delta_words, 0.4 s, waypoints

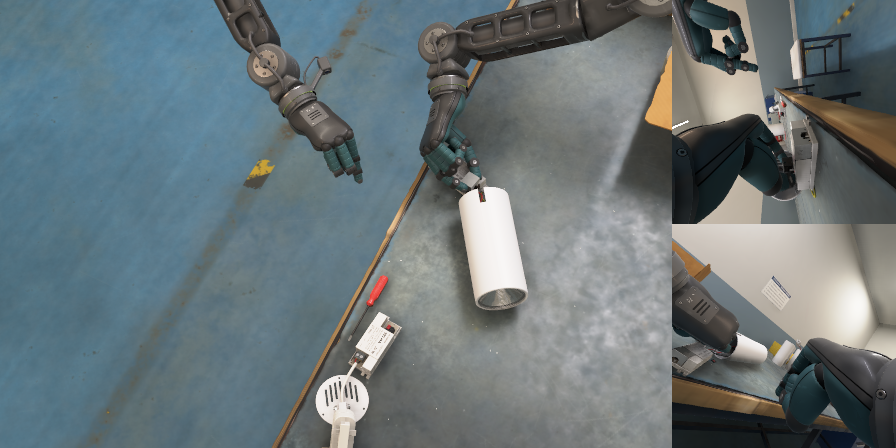R -65 1284 810, 36 76 -54, 43 -65 -63, 0, tips 21 44 80, 18 47 124, 6 43 75, -10 40 66. L 117 1315 816, 56 45 -69, 73 13 68, 8, tips 15 -32 124, 15 -64 125, 7 -45 63, -10 -43 56. Base. Camera 1352, -7 87 49, 100 8 0

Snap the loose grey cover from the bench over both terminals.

R right 0t500500500i500501500m500500500r500500500 L left 4 up 5 away 7 close 8t501494499i501508498m500500500r500500500 B500500500
